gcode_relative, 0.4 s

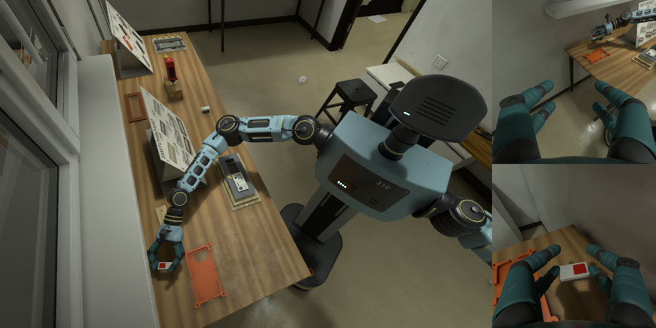R 639 -364 98, 77 44 -46, 49 -87 0, 36, tips 19 -26 131, 19 26 131, -19 29 132, -19 -29 132. L 522 256 303, 35 -77 -53, -91 -42 0, 58, tips 19 37 131, 19 -37 131, -19 -37 131, -19 37 131. Base. Camera 654 -105 933, -50 -30 -81, -61 79 9

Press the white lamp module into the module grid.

T1 G91 G1 X-73.7 Y45.2 Z26.0 A0.2 B-0.8 C6.0 S36.2
T1 M100 (middle) 0.0 -1.4 -1.1
T1 M100 (ring) 0.0 3.0 -1.0
T2 G91 G1 X-0.3 Y-0.2 Z0.2 A0.0 B0.0 C0.0 S58.0
